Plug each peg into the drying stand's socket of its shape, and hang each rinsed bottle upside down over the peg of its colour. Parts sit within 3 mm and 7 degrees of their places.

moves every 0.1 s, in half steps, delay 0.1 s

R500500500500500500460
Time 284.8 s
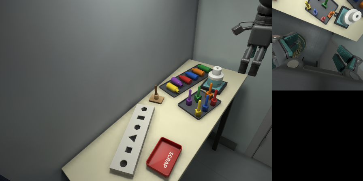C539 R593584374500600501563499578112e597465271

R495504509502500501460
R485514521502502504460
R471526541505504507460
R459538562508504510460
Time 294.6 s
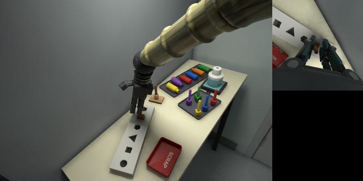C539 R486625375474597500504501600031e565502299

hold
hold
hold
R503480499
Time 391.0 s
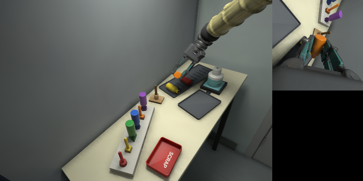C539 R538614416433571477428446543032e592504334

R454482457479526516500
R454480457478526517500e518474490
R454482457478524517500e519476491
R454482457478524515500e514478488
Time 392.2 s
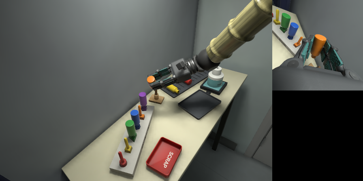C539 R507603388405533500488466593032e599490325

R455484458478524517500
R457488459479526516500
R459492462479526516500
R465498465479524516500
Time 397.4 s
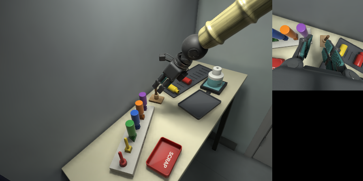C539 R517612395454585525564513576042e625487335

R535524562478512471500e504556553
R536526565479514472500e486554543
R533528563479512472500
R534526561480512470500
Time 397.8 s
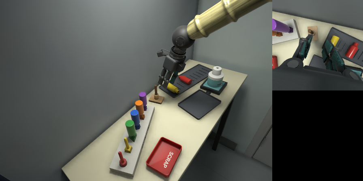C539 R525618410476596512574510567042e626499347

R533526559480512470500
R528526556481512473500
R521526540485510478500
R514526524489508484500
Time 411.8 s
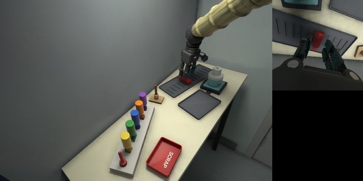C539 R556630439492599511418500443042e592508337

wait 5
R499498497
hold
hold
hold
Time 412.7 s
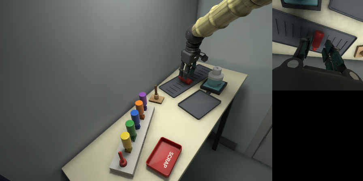C539 R555630439492599511418500443041e592508337

R500518500
R502536501
R502542501500502500500
R501536498
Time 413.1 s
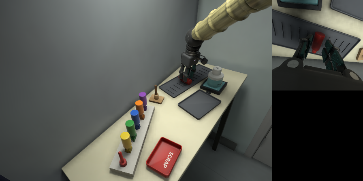C539 R556635439492599511418500443041e591510338

R499522497
R498510499
hold
R501500498
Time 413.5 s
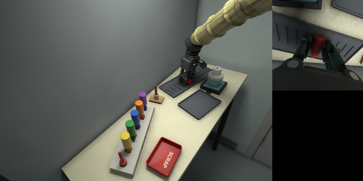C539 R556640439492599511418500443042e590513340

R501498498500500500487
hold
hold
hold
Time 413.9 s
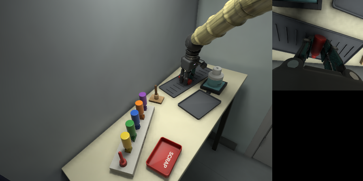C539 R556640439492599511418500443032e590513340

hold
R498500499500500500495
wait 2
R501500498
hold
Re519496511
Re536492518
Re541492522
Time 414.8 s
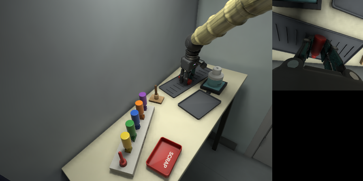C539 R556640439492599511418500443032e592512340

Re541494522
R500498500e537496520
R500484500501498498500
R498464499
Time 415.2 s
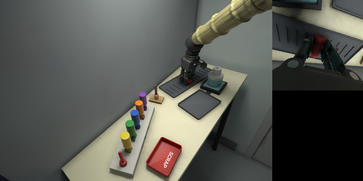C539 R556640439492599511418500443032e600511345

R484452479500490488500
R471454458501482478500
R460464442503478472500
R453472431501476470500
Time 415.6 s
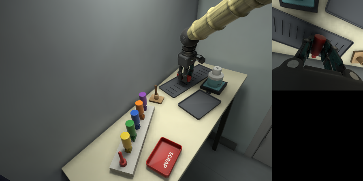C539 R552631433502599512424509436032e595507338

R450476427499476469500
R450478427499476469500e429498428
R450478427501476470500e436498428
R452476428501476470500
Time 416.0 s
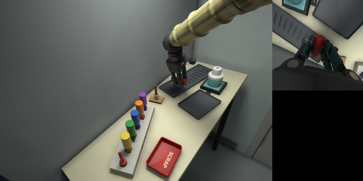C539 R541625417522596515441525423032e578505322

R452476428500476472500
R449476428500476472500
R449478428501476470500
R449478428501476470500e450514427
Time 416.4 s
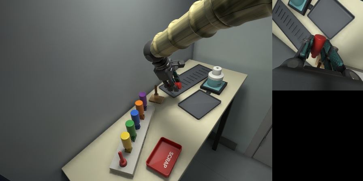C539 R530620402538590522463536414032e565506305

R449476428501476470500e457514431
R451476430500476472500
R452478428500478472500e466514439
R452478428501478470500e484504465
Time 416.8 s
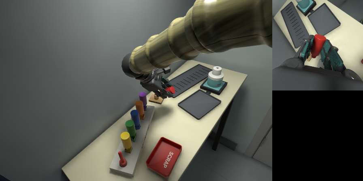C539 R519615385552580531488542410032e554509288

R453476431501476470500e500496488
R452476432500476472500e504494500
R450474431500478472500e499500497
R448474430500478472500e494504494
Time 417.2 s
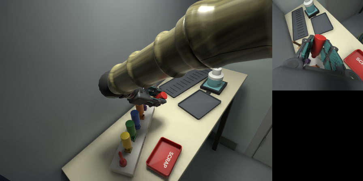C539 R508610370562566542515543411032e553508283

R449478428501476470500e495508501
R450478431503476472500e492512498
R452478432502478473500e487516490
R451478430500478472500e487518495
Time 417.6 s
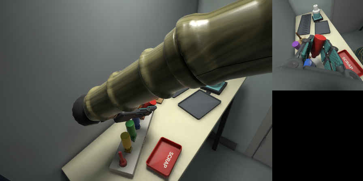C539 R496604354566552555539538416032e551510282

R449478428501476470500e490522506
R450478431501476470500e486524501
R452478432501476470500e483524493
R453480431501476470500e481528496
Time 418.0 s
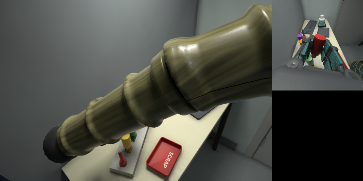C539 R485599339564537567561528426032e549514282

R454488436501476470500e481532496
R457494442501478470500e478534490
R465508449502478473500e480534491
R470518457502478473500e481534496
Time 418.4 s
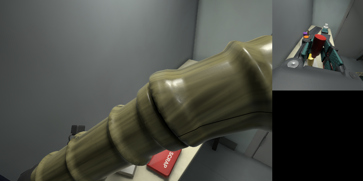C539 R475596325558523578578513439032e545520280

R480526474500482477500e486534508
R489530487500486484500e490526508
R496532495501492491500e492522502
R499530497500496496500e491518499
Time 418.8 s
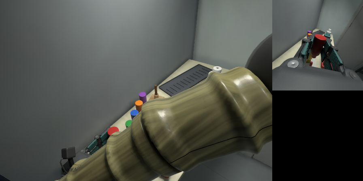C539 R471602319550515585586501449032e542527281

R500522500e495512501
R502512501
hold
hold
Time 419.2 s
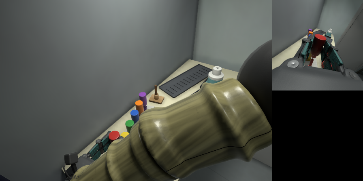C539 R471606319550514586587500450032e540530281

hold
R500500500
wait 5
R500500500
hold
hold
R498508496
R497516494
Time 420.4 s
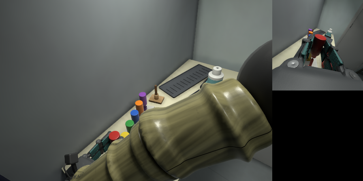C539 R471606319550514586587500450032e540530281

R496520495
R498524499
R502540501e491528507
R500554500e489538507
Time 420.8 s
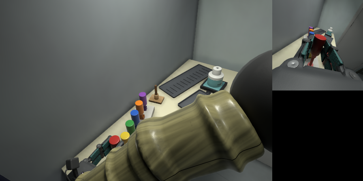C539 R470612318550514586587500450032e539533280

R500558500e486542504
R501552498e489536503
R501536498
R500520500
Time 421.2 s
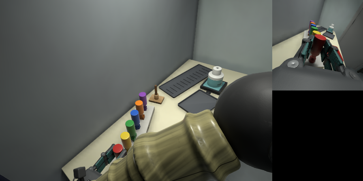C539 R470624318550514586587500450032e536542281

hold
hold
hold
R500502500500500500510
hold
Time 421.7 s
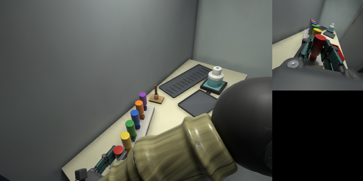C539 R470625318550514586587500450032e535543281

R500500500
hold
hold
hold
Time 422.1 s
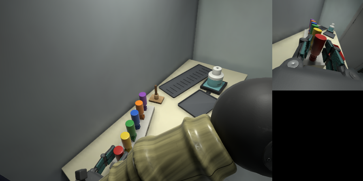C539 R470625318550514586587500450042e535544281

hold
hold
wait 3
R500480500
R501456503500498500500
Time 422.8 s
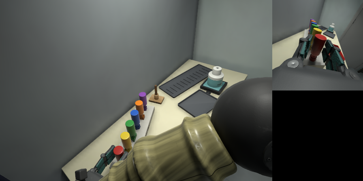C539 R470625318550514586587500450042e535544281

R505430512502494501500e520442505
R511418525503488499500e531426511
R519436543505480496500e534426513
R521466554507476495500e530440515
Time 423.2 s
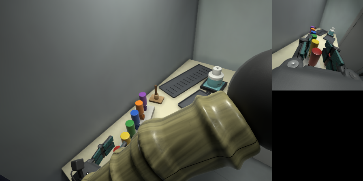C539 R471612321545513588589500455042e540532282

R517498547506480497500e519468516
R511522532504486500500e506494513
R507534516503492499500e498512508
R502534504e493520505
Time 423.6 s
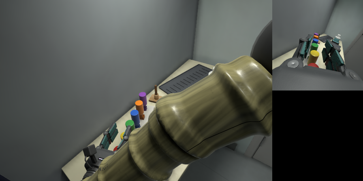C539 R475610331531508595595500469042e544524285

R500524500
R500512500
hold
hold
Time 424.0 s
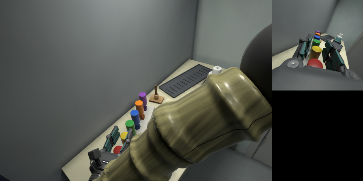C539 R475615332530507595595500470042e543527285

hold
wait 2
R501518498
R501536498
R498542499500498500500
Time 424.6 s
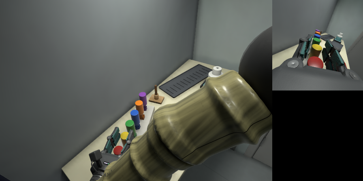C539 R475618332530507595595500469042e542528285

R500538500e490528506
R501526498e493522508
R500512500500500500486
R500504500
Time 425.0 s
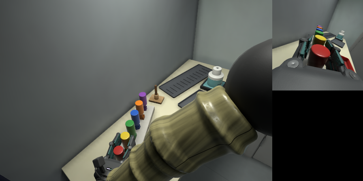C539 R475625332530507595595500470042e540534286

R498500499
hold
R500500500
R500500500500500500495
hold
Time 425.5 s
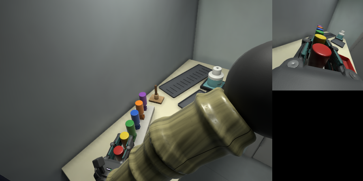C539 R475625332530507595595500470032e540534286

hold
R501500498
R500500496
hold
R499500497500500500510
R500500500499500502509
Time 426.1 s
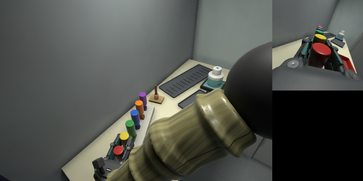C539 R475625331530507595595500470032e540534285

hold
R500498500
hold
hold
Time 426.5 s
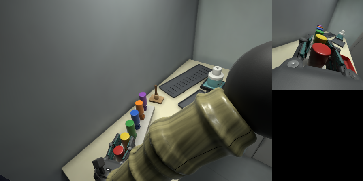C539 R475625331530507595595500470043e540534285

hold
hold
hold
R497488489
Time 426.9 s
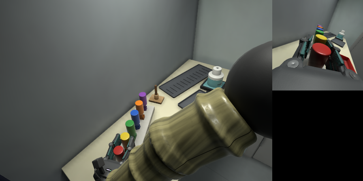C539 R475625331530507595595500470042e540534285

R494474478
R490450466e507470481
R488430461e510460478
R490420466e513454478
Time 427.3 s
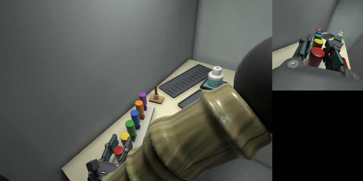C539 R473617326530507595596500470042e541530283

R492424474e517458494
R496444484e515472506
R499466495e510484503
R498482499
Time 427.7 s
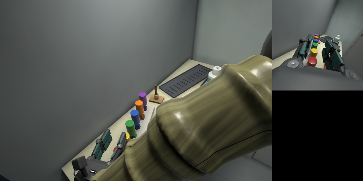C539 R472603321529508595596500470042e544521281

hold
R500498500
hold
hold
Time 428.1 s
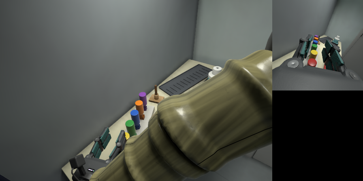C539 R471602321530507595595500470042e545520281

R501500498
hold
hold
hold
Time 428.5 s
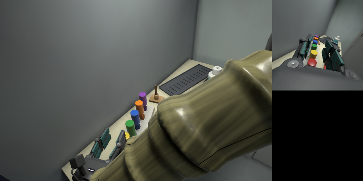C539 R471602321530507595595500470042e545520281

hold
hold
hold
hold
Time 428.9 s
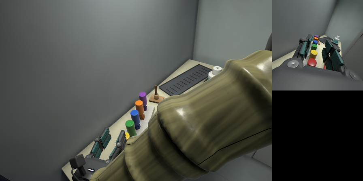C539 R471602321530507595595500470042e545520281

done
